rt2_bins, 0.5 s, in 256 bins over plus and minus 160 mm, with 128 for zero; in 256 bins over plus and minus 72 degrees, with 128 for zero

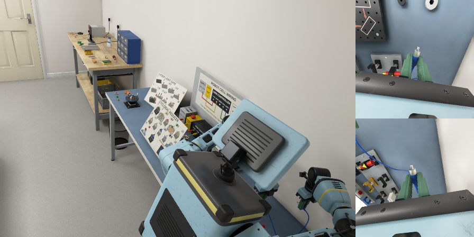R 536 -111 216, 1 0 -100, 99 -12 1, 13. L 431 40 149, 1 2 -100, 98 -20 1, 13. Base. Camera -502 -509 1156, 46 72 -52, 87 -47 12

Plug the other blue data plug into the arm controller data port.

0 100 87 178 129 129 35 254 155 161 213 127 130 39 254 128 128 128
